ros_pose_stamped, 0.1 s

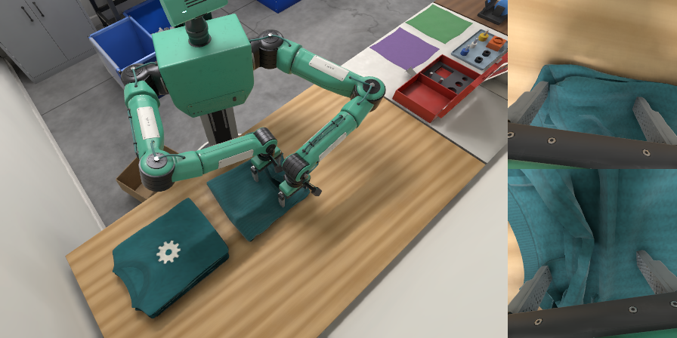R 406 117 842, -1 2 -100, 38 -92 -2, 108. L 545 179 841, 0 2 -100, 36 -93 -2, 108. Base. Camera 1007 -54 1900, -51 10 -86, 30 95 -7
right_pose: {position: {x: 0.4064, y: 0.1170, z: 0.8423}, orientation: {x: -0.981, y: -0.195, z: 0.002, w: 0.011}}
right_gripper: {position: 0.1079}
left_pose: {position: {x: 0.5446, y: 0.1785, z: 0.8408}, orientation: {x: -0.983, y: -0.184, z: 0.001, w: 0.008}}
left_gripper: {position: 0.1079}
base: {forward: 0.0000, left: 0.0000, turn_left: 0.000}

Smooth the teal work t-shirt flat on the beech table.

right_pose: {position: {x: 0.4058, y: 0.1188, z: 0.8385}, orientation: {x: -0.981, y: -0.195, z: 0.005, w: 0.019}}
right_gripper: {position: 0.1076}
left_pose: {position: {x: 0.5437, y: 0.1807, z: 0.8362}, orientation: {x: -0.983, y: -0.185, z: 0.004, w: 0.018}}
left_gripper: {position: 0.1075}
base: {forward: -0.0002, left: 0.0000, turn_left: 0.000}
